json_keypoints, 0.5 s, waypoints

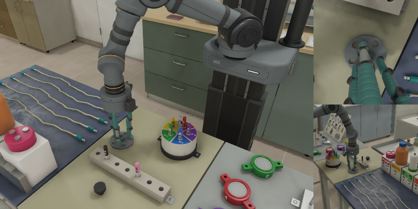R 473 -227 28, 0 1 -100, 84 -54 0, 43. Camera 952 271 657, -66 -47 -59, -57 82 -1
{"arm": {"points": [473.0, -228.0, 147.6, 446.2, -210.1, 27.8, 499.4, -244.3, 27.5]}}

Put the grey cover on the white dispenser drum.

{"arm": {"points": [472.9, -227.9, 147.7, 456.7, -216.9, 27.8, 488.8, -237.5, 27.6]}}
